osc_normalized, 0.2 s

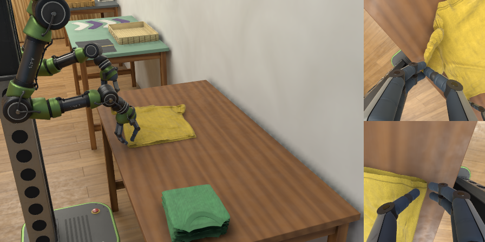R 317 -186 36, 1 0 -100, -97 -25 -1, 17, tips 0 -18 145, 12 16 146, -12 17 147. L 301 119 125, 1 0 -100, 74 -67 1, 0, tips 0 7 146, 12 -5 148, -12 -4 148. Base. Camera 62 -1770 876, 27 86 -43, 95 -31 -3

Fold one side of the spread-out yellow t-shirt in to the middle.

[0.000, -0.003, -0.052, 0.000, 0.004, -0.027, 0.72, 0.000, 0.000, 0.000, 0.000, 0.000, 0.000, 0.000, 0.000, 0.000, 0.000, 0.000, 0.000, 0.000, 0.000, 0.000, 1.00, 0.000, 0.000, 0.000, 0.000, 0.000, 0.000, 0.000, 0.000, 0.000, 0.000, 0.000, 0.000]
